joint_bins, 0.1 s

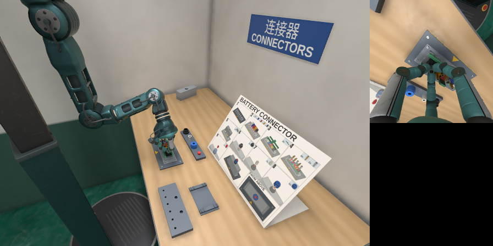R joints 35 -4 115 -35 -93 -119, 288 -217 862, 3 3 -100, 24 97 3, 7, tips 0 -11 151, 10 6 152, -11 6 152. Torso joints 745. Base. Camera -83 -735 1432, 56 60 -56, 72 -69 -2

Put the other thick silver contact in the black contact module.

128 128 128 128 128 128 0 128 126 130 131 130 130 125 130 130 128 128 128 128
